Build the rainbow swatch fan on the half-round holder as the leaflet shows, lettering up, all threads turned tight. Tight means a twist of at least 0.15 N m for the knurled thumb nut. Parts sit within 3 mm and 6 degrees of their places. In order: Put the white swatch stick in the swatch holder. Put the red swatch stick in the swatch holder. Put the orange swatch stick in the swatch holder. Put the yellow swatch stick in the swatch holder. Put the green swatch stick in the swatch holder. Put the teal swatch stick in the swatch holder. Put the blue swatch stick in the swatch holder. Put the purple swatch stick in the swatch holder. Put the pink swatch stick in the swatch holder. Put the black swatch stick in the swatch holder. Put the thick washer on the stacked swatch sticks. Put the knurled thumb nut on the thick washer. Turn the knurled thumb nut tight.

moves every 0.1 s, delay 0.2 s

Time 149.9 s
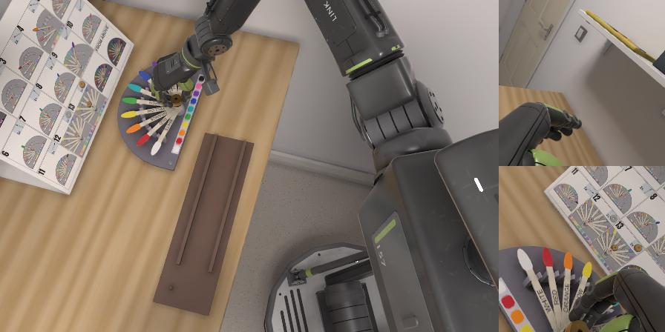C568 R452741390500600500401500488019t515529624i524563625m506563626r490543556l478542551e515628397 L456655226420535548551497586096t515512623i521394624m504394625r487393622l472396602e525681165

R502499499501530500500t504515496i499493498m500493497
R501499499501529500500t502510498i499495499m500495498
R501498499501522499500t500502500i500499500m500499500
R501498500501513499500t500498500i500501500m500501500
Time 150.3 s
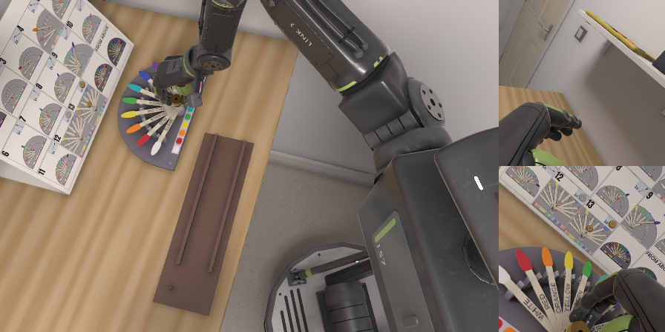C568 R452741390500600500403500524019t514529624i524563625m506564625r490543556l478542551e497622379 L457655226420535548551497586096t515512623i521394624m504394625r487393622l472396602e525681165

R502499500500500500500t501496500i500504500m500503500
R502499500500488500500t501496500i500504500m500504500
R502499500500479500500
R501498500500473500500t500499500
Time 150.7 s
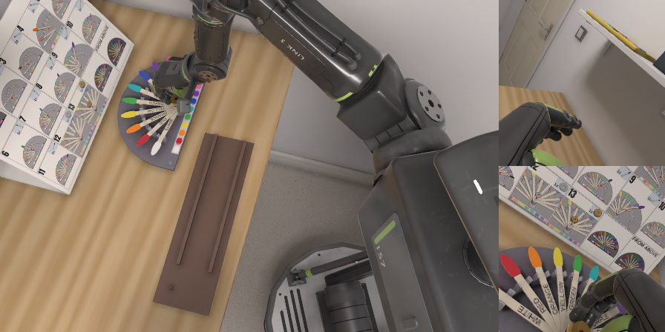C568 R452741390500600500406500535025t514526624i524565625m506567626r490543556l478542551e491621371 L457655226420535549551497586096t515512623i521394624m504394625r487393622l472396602e525681165

R501498500499471500500i500502500m500502500r500500503l501498502
R502498500499476500500t501500500i500502500r500499504l501497503
R501498500500484501500r500498507l501498506
R501497503501490501500i500501500r500499504l500499505
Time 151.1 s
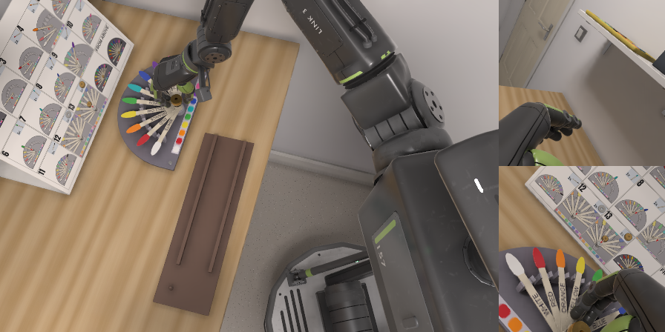C568 R452741390501600500400501501029t514524624i524568625m506569626r490543556l478541551e504623387 L457655226420535549551497586096t515512623i521394624m504394625r487393622l472396602e525681165

R502497504501492500500r500501503
R501499500500492500500r500500502l500500502
R501500497500491500500r500500502
R501499496499490500500l501500502
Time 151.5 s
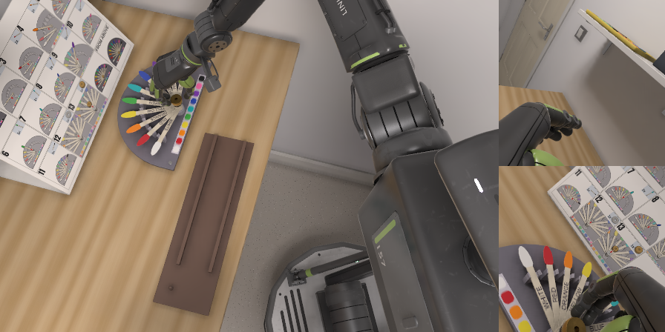C568 R452740392500600501402500481031t515524624i524569625m506570626r490542563l478539557e522632402 L456655226420535549551497586096t515512623i521394624m504394625r487393622l472396602e525681165

R500498497500491500500r500500501
R500499497500491500500r500499501
R501499499500492500500
R501498499500492501500r500499501
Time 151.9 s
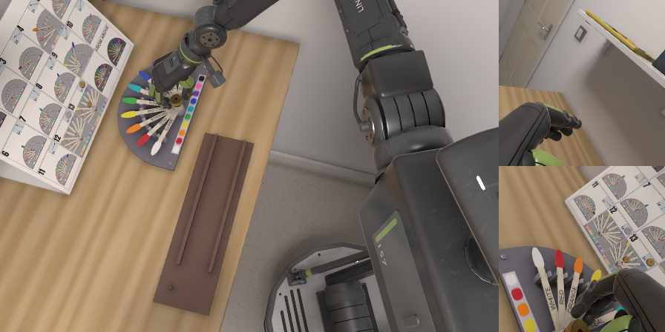C568 R452741390501600500405501467031t515524624i524570625m506570626r490541565l479539559e533646408 L457655226420535549551497586096t515512623i521394624m504394625r487393622l472396602e525681165

R501498500500491500500
R501499500500491500500
R501499500500483500500
R501499500500470500500
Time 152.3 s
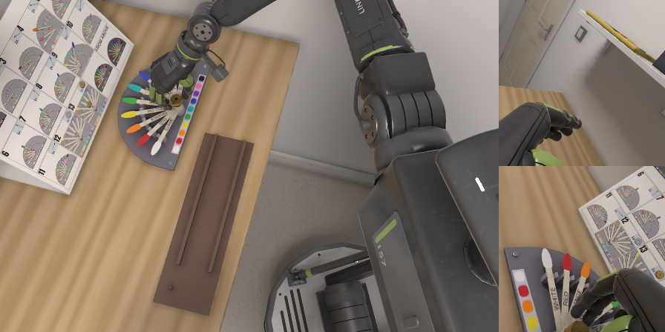C568 R452741390500600500411500455031t515524624i524570625m506570626r490540566l479539560e534649409 L457655226420535548551497586096t515512623i521394624m504394625r487393622l472396602e525681165

R501498499499462500500
R501498500500455500500
R501499501500449500500t500504501i500495500m500495500
R501500501500446500500m500494500e460545478
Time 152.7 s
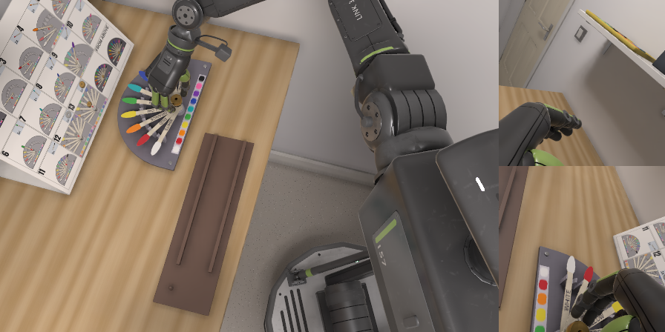C568 R452740390500600500440500420031t515524624i524570625m506570626r490540566l479539560e532659409 L457655226420535549551497586096t515512623i521394624m504394625r487393622l472396602e525681165

R501499500500447499500t500504500i500495500
R501497499501461499500i500499499m500499499
R502498499501479499500t501507498i499496499m500497498r500500499l500500499
R503499500501496500500t501514496i499493498m500494497r500500497l500500497
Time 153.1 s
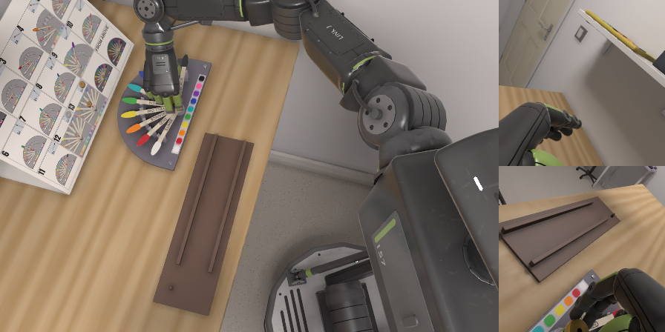C568 R452741390499600499512499401023t515528625i524566626m506565626r490540566l479539560e518677400 L457655226420535548551497586096t515512623i521394624m504394625r487393622l472396602e525681165

R502499500501510500500t502520494i499490498m500491497l501500497
R502499500501529500500i499491497m500492497r500500497
R502499500501546500500t503520494i498490497m500491497r500500497l501501497
R502498499500553500500t503519494i498491497
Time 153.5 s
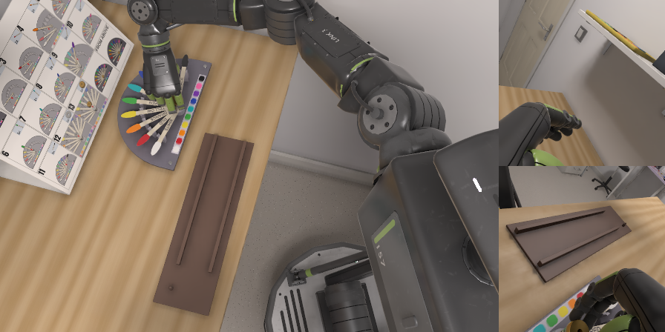C568 R452741391500600500511500401019t514530624i524564625m506563624r490540563l479539557e515678398 L457655226420535548551497586096t515512623i521394624m504394625r487393622l472396602e525681165

R502498498500554500500t503518494m500492497r500500497
R502498498500550501500t503516495i499492498r500501497l500500498
R502498498501545501500m500493497l500500498
R502499499501539500500t503515496i499493499r500501497l500500498
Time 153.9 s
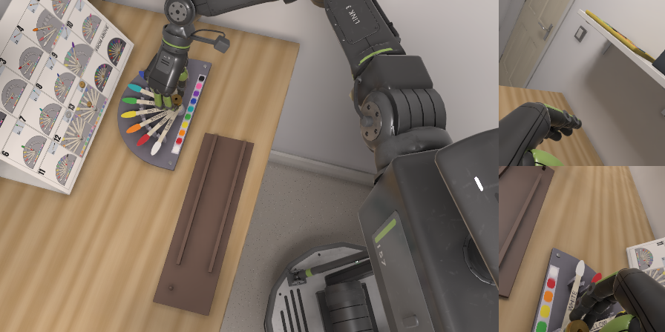C568 R452741391501600500439501421019t514530624i524564625m506564625r490540560l479540554e531664408 L457655226420535549551497586096t515512623i521394624m504394625r487393622l472396602e525681165

R501498498500527500500t503514496i499493498m500493498l500501498
R501498498499516501500t503513496r500501498
R501499499500512501500t503512496i499494498m500494498
R502498499500511500500t503512497i499495499r499502499l500501499
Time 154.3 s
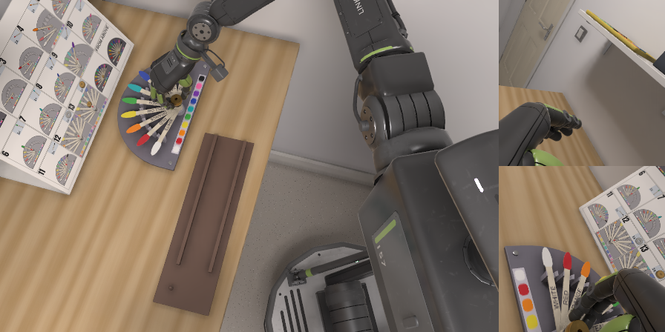C568 R452741391501600500409501459019t514530624i524563625m506564625r490541557l479540552e534649409 L457655226420535548551497586096t515512623i521394624m504394625r487393622l472396602e525681165

R502498500501511500500t503511497i499496499m500495498
R502498500501512500500e478472489
R502497501500512500500i498494498
R501498498499511500500t501510498
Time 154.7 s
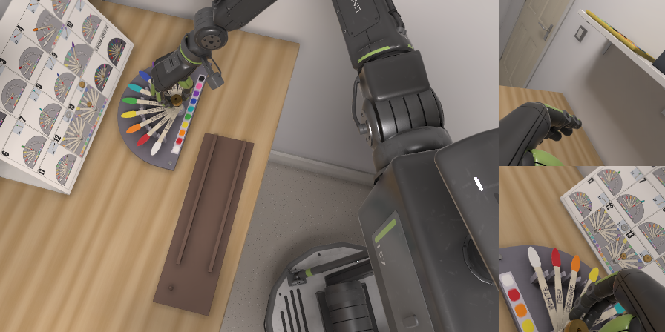C568 R452741391500600501403500475020t516530624i524565626m506564625r490543556l478542551e531643408 L457655226420535548551497586096t515512623i521394624m504394625r487393622l472396602e525681165

R501499496500510500500i498492498m499494498
R501499496500514500500t500512497
R501498498500522500500t502513496
R501498499501528500500t504513497i500495499
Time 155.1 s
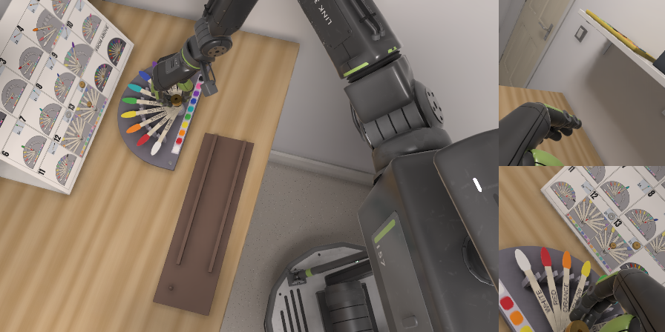C568 R452741390500600500400500491020t514529624i523564625m506564625r490543556l478542551e511627394 L456655226420535548551497586096t515512623i521394624m504394625r487393622l472396602e525681165

R501499499501531500500t504510497i500496499m500495498
R501499499501525500500t501504499i500498499m500498499
R501498499501517500500t500499500i499501500m500501500
R501498500501505500500t500497500i499503500m500502500
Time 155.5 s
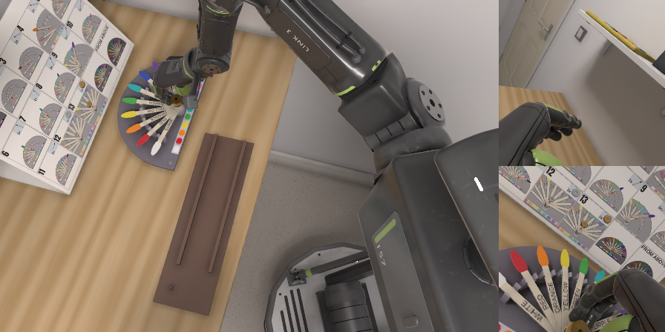C568 R452741390500600499403500526019t513530624i524564625m506564625r490543556l478542551e494621375 L457655226420535548551497586096t515512623i521394624m504394625r487393622l472396602e525681165

R501498500500493500500t501495500i499505500m500504500
R501498501500481500500i500504500e525502535
R501498501500472500500t500497500
R502498500499468500500t501499500r500499502l500499501
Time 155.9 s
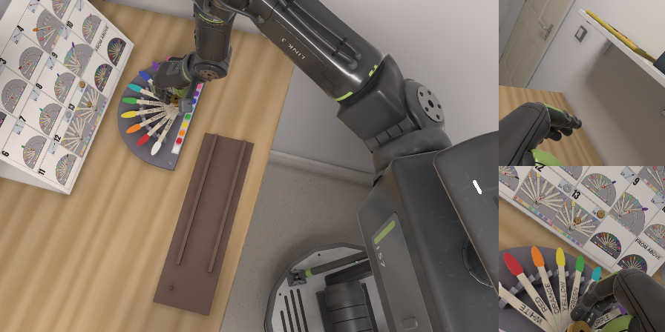C568 R452741390500600500405501531027t513526624i523567625m505568625r490543556l478542551e492621371 L457655226420535549551497586096t515512623i521394624m504394625r487393622l472396602e525681165

R502498500499472501500r500498506l501498505
R501498502500480501500i500501500m501501500r500499504l500499504
R501498502501486500500t501500500r501497504l500500504
R501498501501488500500r501498504l501499504e548540531
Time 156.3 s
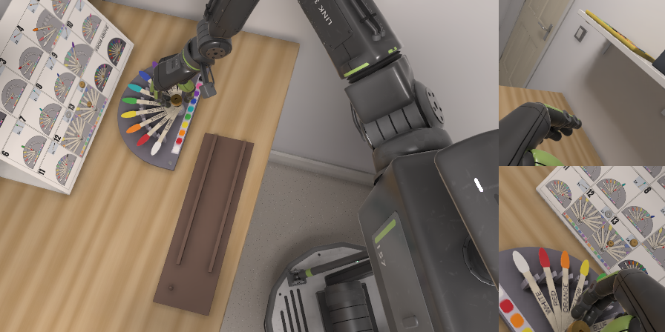C568 R452741390500600499401500489030t514524624i523569625m506569625r490541559l478540553e511626394 L457655226420535549551497586096t515512623i521394624m504394625r487393622l472396602e525681165

R501499499500488500500l501499504
R501499496499487500500r500500502l501499503
R500499497500487500500r500500502
R500499499500487501500r499501501l500500501
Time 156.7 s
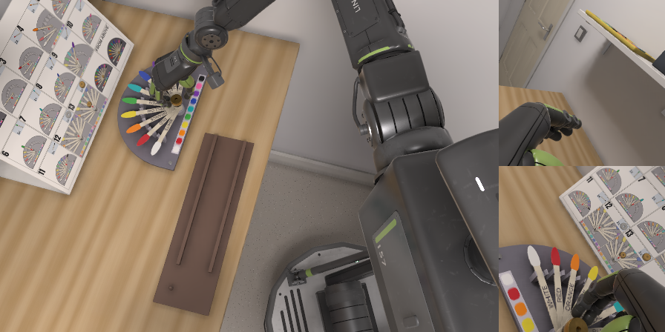C568 R453741391501600500404501471031t515524624i523570625m506570625r491539564l479539558e531642407 L457655226420535549551497586096t515512623i521394624m504394625r487393622l472396602e525681165

R501499499500487501500r500501501
R501498499500479500500r500501501
R502498500500468500500
R501498500500461500500
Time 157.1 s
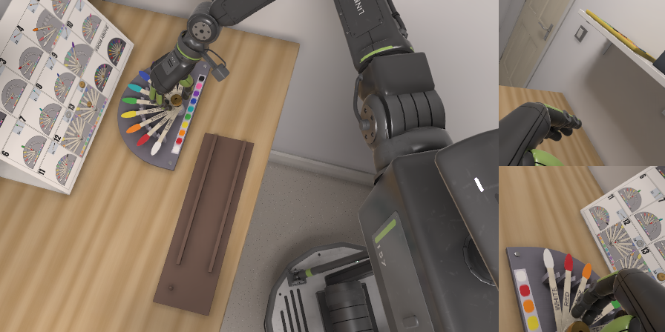C568 R452741390500600500413500451031t515524624i523570625m506570625r490540565l479539559e534650409 L457655226420535548551497586096t515512623i521394624m504394625r487393622l472396602e525681165

R500498501500455500500
R501499501500450500500t500504500i500495500m500496500
R502500500500447500500m500495500
R501500500500447499500t500504500i500495500
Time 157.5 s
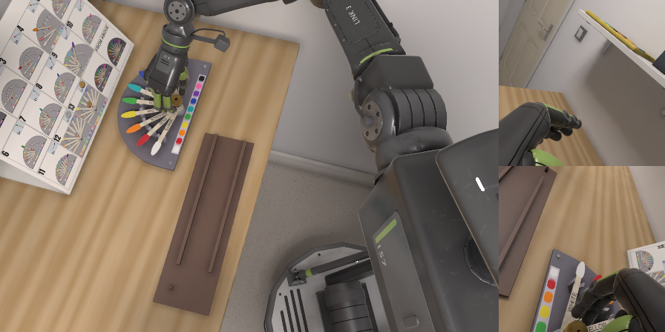C568 R452741391500600500457500410031t515524624i523570625m506570625r490540566l479539560e531664408 L457655226420535548551497586096t515512623i521394624m504394625r487393622l472396602e525681165

R501498499501461499500t500504500i500496500m500496500
R502498499501479499500t500501500i500498500m500499500
R503498501501496499500t501510497i500495498m500496498r500500498l500500498
R502499501501510499500t502517495i499491497m499493497r500500497l501500497
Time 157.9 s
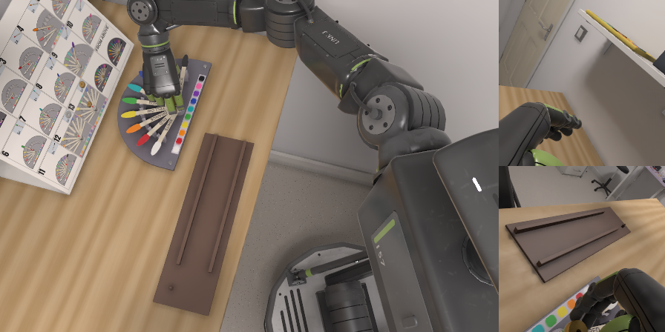C568 R452741390499600499517499401023t515527624i523565626m506565625r490540566l479539560e515680398 L456655226420535548551497586096t515512623i521394624m504394625r487393622l472396602e525681165

R502499500501529500500t502519494i499491497m499492497
R502499500501545501500t503519494i498490497m499490496r500500497l501501497e541476526
R502498499501552501500i498489497m500491497r500500497
R502498499500553500500l500500498
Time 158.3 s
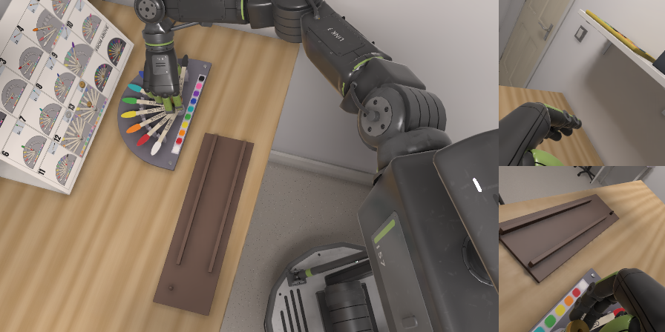C568 R452741391500600500494500400019t514530624i524564625m506564624r491540563l479539557e519679400 L457655226420535549551497586096t515512623i521394624m504394625r487393622l472396602e525681165

R501498498500549500500r499500497l500500498
R501498498500544500500
R502498499501539501500t503517495i499491497m500492497r500501497l500501498
R502498499500529501500t503516495i499492497m500493497l500501498
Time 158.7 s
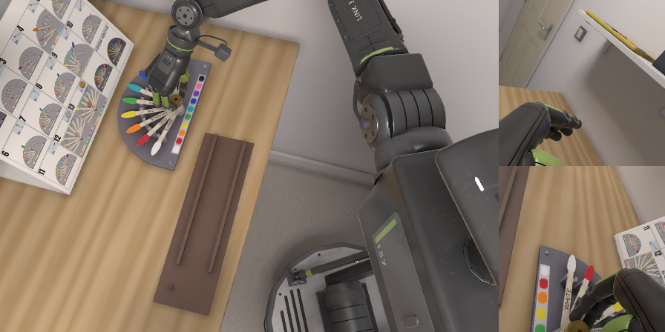C568 R452741391501600500428501431019t514530624i524563625m506563625r490540560l479540554e533659409 L457655226420535549551497586096t515512623i521394624m504394625r487393622l472396602e525681165

R502498499500518501500t503514496i499492498r500501498
R501498499500513500500t503513496i498493498m500494497r500501498l500501498
R501498499500513500500m500494498e491485496
R502498501501513500500r499501499e486479493
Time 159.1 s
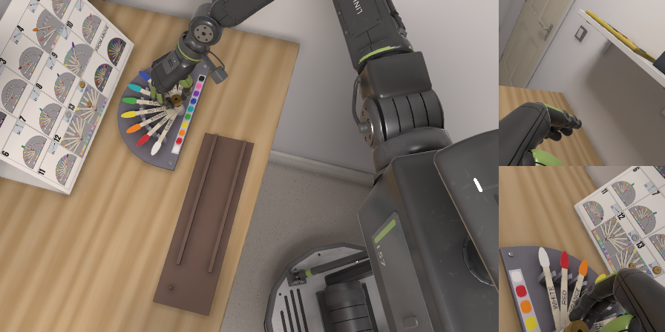C568 R452741391500600500407500463019t514530624i524563625m506564625r490541557l478541552e533647408 L457655226420535548551497586096t515512623i521394624m504394625r487393622l472396602e525681165

R502497500501512500500
R502497500500512500500
R501498497500512500500t501514496i499490497m499493497r500501500e445460461
R501498497500514500500e444468455
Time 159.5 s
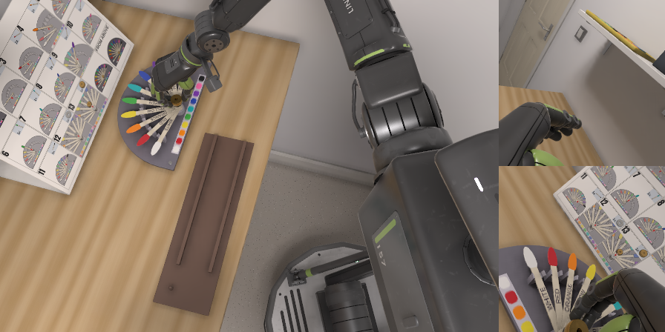C568 R452741391500600500402500480020t516530624i524565625m506564625r490542556l478542551e526637405 L457655226420535548551497586096t515512623i521394624m504394625r487393622l472396602e525681165

R501498497500522500500
R501498499501531500500
R501498499501533500500t503512497i499494498m500494498
R501498499501526500500t501505499i499498499m500498499
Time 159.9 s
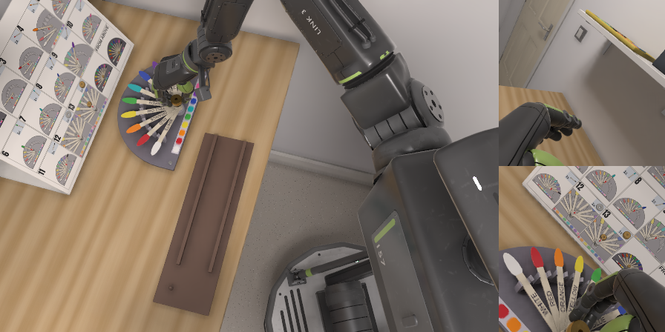C568 R452741390500600499400500508019t514530624i524563625m506564625r490543556l478542551e504623387 L457655226420535548551497586096t515512623i521394624m504394625r487393622l472396602e525681165

R501498499501517500500t500499500i500501500m500501500
R501498500501509500500t501497500i500503500m500503500
Rt501496500i500504500m500504500
hold
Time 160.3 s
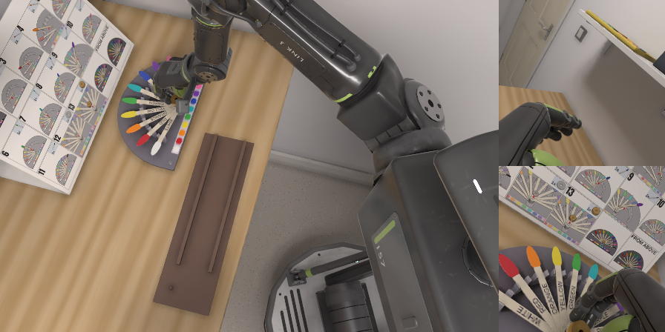C568 R452741390500600500409500540022t513528624i524565625m505566625r490543556l478542551e490621370 L457655226420535548551497586096t515512623i521394624m504394625r487393622l472396602e525681165

Ri500503500r500499501l500499501
Rt501499500r500497503
Rm501501500r500498506l500499504
Rt501499500i500501500r500499504l501499503
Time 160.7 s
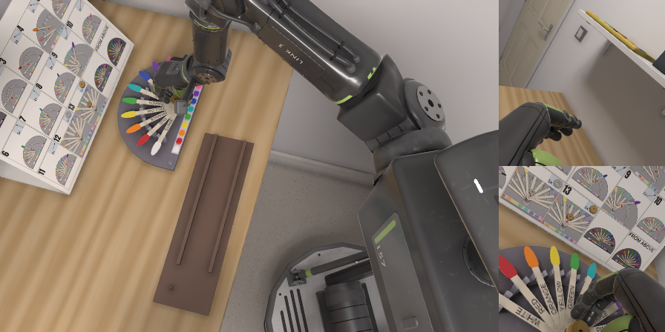C568 R452741390500600500409500542028t514525624i524568625m506569625r490542556l478541551e490621368 L457655226420535548551497586096t515512623i521394624m504394625r487393622l472396602e525681165

Rr500500503l501499506
R501498500r500500502
Rr500500502l500499504
Rr500500502l500500502
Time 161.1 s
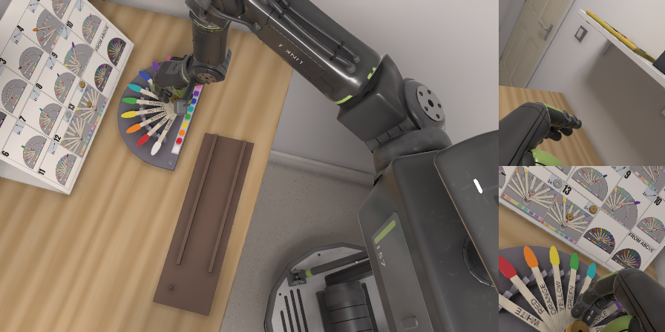C568 R452741390500600500409500542030t515524624i524570625m506570625r490540562l479540556e490621368 L457655226420535549551497586096t515512623i521394624m504394625r487393622l472396602e525681165

Rr500500502
R501499500500497500500r500500502
R502499499500492500500r500500502
R502499499500485500500
R502499500499477500500
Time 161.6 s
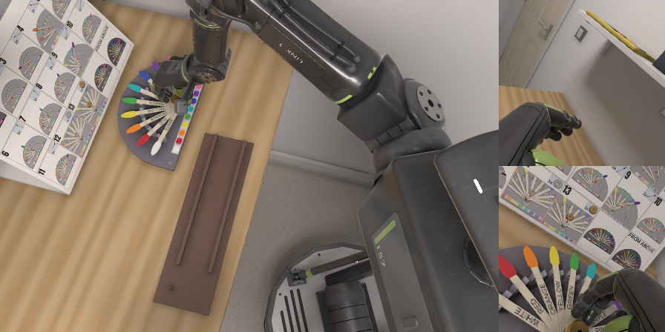C568 R452741390500600500408500540031t515524624i524570625m507570625r490540565l478539559e490621369 L457655226420535549551497586096t515512623i521394624m504394625r487393622l472396602e525681165

R501499500499471500500
R502498500499470501500
R502498500499477501500e550520549
R501498500500486500500
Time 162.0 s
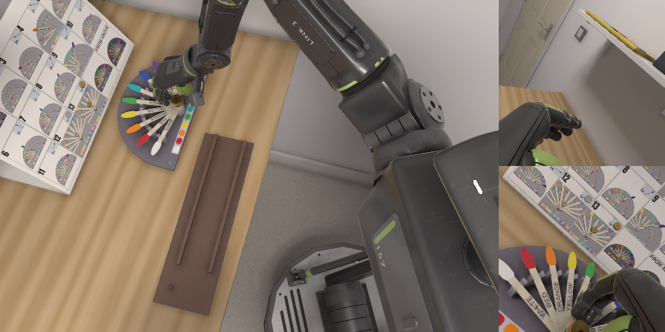C568 R452741390501600500400501509031t515524624i524570625m507570625r490540566l478539559e501623383 L457655226420535549551497586096t515512623i521394624m504394625r487393622l472396602e525681165

R501497503501491500500
R501498501501491500500e551541534
R501499499500491501500
R501500496499490501500
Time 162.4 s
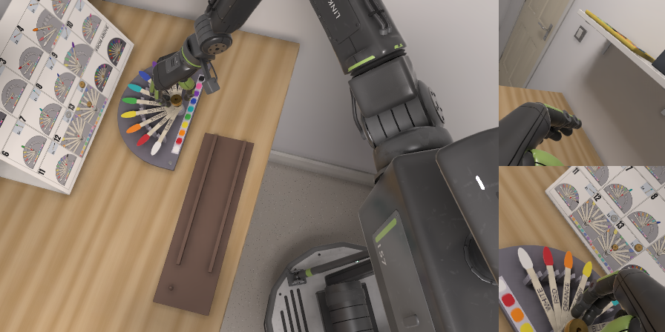C568 R452741391501600500401501485031t515524624i524570625m507570625r490540566l478539559e519631400 L457655226420535549551497586096t515512623i521394624m504394625r487393622l472396602e525681165

R500499497500490500500
R500499497500490500500
R500498499500491500500
R501498499500491500500
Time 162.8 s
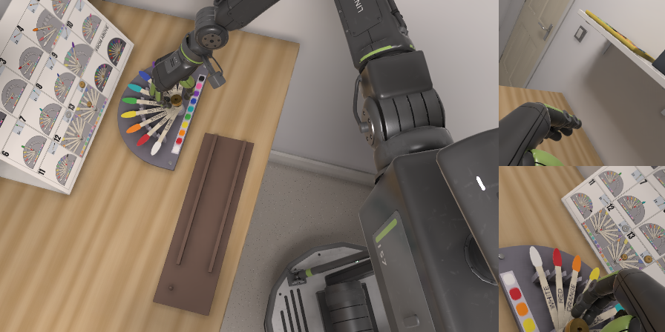C568 R453741391500600500405500470031t515524624i524570625m507570625r490540566l478539559e533646408 L457655226420535549551497586096t515512623i521394624m504394625r487393622l472396602e525681165

R502498500500491500500
R502499500500489500500
R501499500500478500500
R501499499500467500500
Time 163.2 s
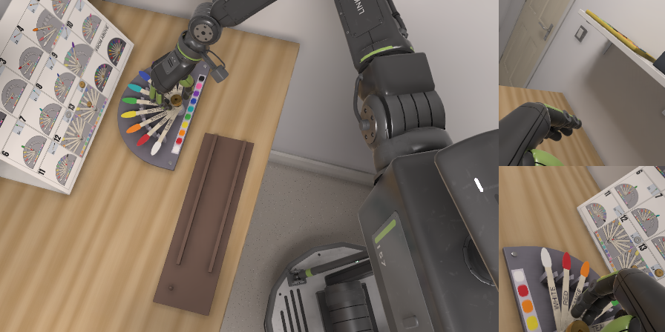C568 R452741390500600500410500457031t515524624i524570625m507570625r490540566l478539559e534649409 L457655226420535548551497586096t515512623i521394624m504394625r487393622l472396602e525681165

R500498500500460500500
R500498501500453500500
R501499501500448500500t500503500i500496500m500496500
R502499500500446500500
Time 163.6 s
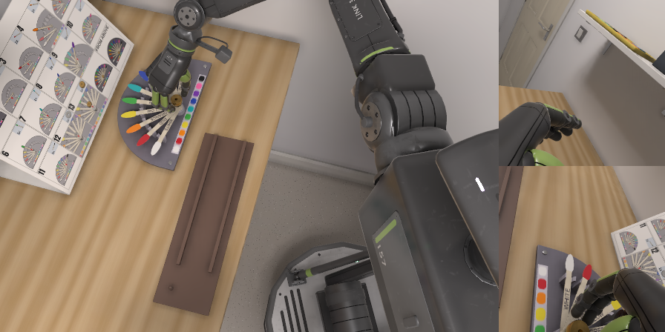C568 R452741391500600500437500422031t515524624i524570625m507570625r490540566l478539559e532660408 L457655226420535549551497586096t515512623i521394624m504394625r487393622l472396602e525681165

R502499499500451499500m500496500
R501498499501466499500t500503500i500496500m500501500
R502498500501484499500i500501500m500501500
R503498501501500499500t500503500i500501500
